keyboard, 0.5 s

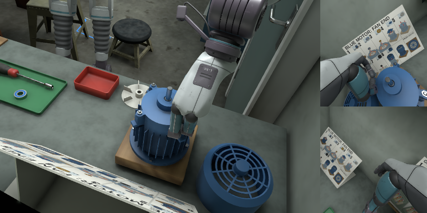R -383 257 433, 0 100 0, -4 0 -100, 119, tips 21 -14 152, 30 130 154, 6 130 155. L 102 440 351, 1 100 7, 38 -7 92, 0, tips 24 -46 132, 28 -71 136, 9 -55 78. Base. Camera 621, 9 73 67, 99 -12 0

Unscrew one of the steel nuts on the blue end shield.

L> r1 i1 q12
